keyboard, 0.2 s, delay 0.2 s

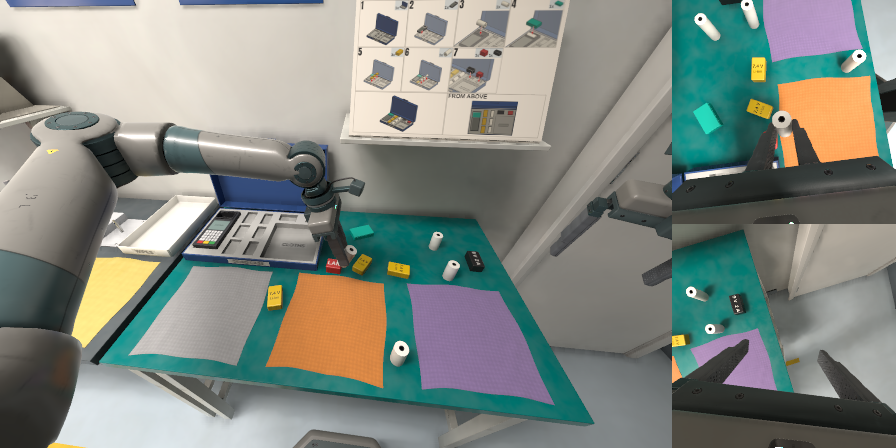R 512 341 287, 9 99 14, 86 0 -52, 128. L 20 437 390, 29 96 -3, -11 0 -99, 28. Base. Head 6 40. Camera 549, 0 65 76, 100 0 0

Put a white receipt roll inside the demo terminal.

L> a40 r5 w20 i1 j7 x28
